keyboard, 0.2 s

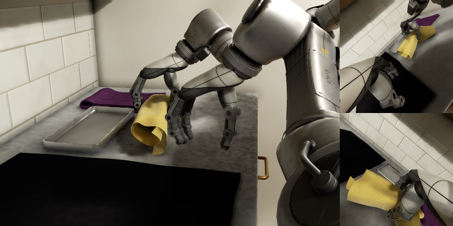R -44 278 866, -13 99 1, -98 -13 12, 55, tips 12 12 134, 25 83 135, 6 83 135, -11 83 131. L 60 253 613, 0 100 0, 88 0 -48, 59, tips 12 -13 134, 25 -88 136, 7 -89 135, -11 -90 131. Base. Camera 354, -1 32 95, 100 2 0

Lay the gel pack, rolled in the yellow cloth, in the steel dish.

R> a27 r24 w9 i1 e1 j5 x15
